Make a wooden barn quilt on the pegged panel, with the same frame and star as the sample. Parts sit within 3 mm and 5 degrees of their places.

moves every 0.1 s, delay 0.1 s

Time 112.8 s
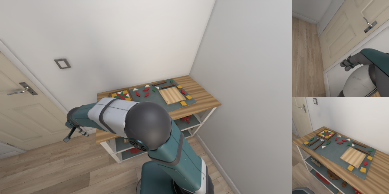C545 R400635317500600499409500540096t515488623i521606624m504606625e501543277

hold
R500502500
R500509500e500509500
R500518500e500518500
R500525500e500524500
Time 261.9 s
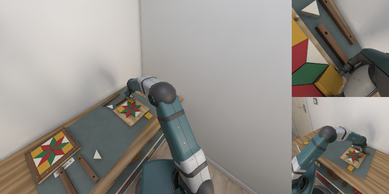C545 R468654402529596505424519562029t515515625i515576625m507543569e514557314

hold
hold
Rt500502500i500498500
Rt499500500i500499500
Rt500498500i500502500
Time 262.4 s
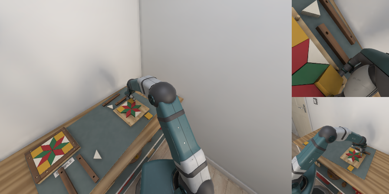C545 R468654401529596505424519562030t515515625i515576625m507543569e514557314

Rt500496500i500504500
Rt500496500i500505500
Rt500497500m500500501
Rt500499500m500500503
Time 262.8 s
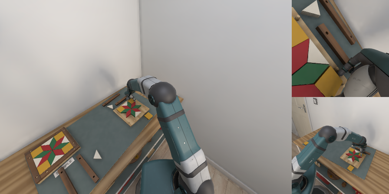C545 R468654401529596505424519562036t515511625i515581625m507543569e514557314

Ri500501500m500500504
R501495500i500501500m500500504
R501488500
R500483505503499501500
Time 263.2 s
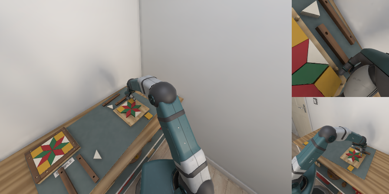C545 R468652401529596505424520562037t515511625i515582625m507543573e515556314

R497483514509498503500m500500501
R496491521514497505500
R496503524515498505500
R498508520512498504500
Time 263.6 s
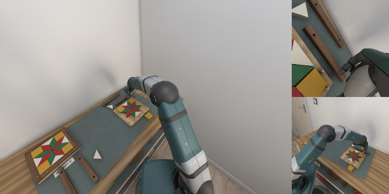C545 R466648409523595521422505562037t515511625i515582625m507543574e516556314

R499506510507499502500
hold
hold
hold
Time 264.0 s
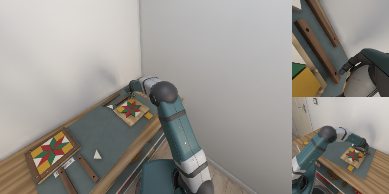C545 R466650412521594527421500561037t515511625i515582625m507543574e516556315

R485494501499500501500t500510500i500495500
R469488501497499502500
R454490500496499503500t500505500i500495500
R447495499496499503500t500504500i500495500
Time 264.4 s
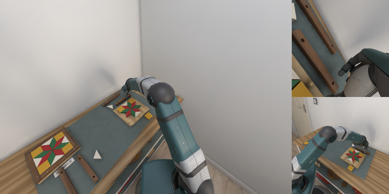C545 R458647412519595525421500561027t515519625i515578625m507543574e513558315

R444498497496498503500i500495500
R443500495496498503500t500501500i500498500
R443504493496499504500t500504499i500496499m500500498
R446509491496499504500t500502500i500498500m500501500
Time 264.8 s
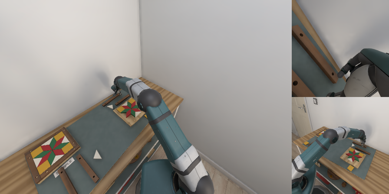C545 R435646411515597519419501559023t515520625i515574625m507543574e504568317

R457519492t500504499i500497500m500500498
R471526494499499502500t500501500i500499500m500500501
R485520496t500498500i500501500
R494508498500500501500
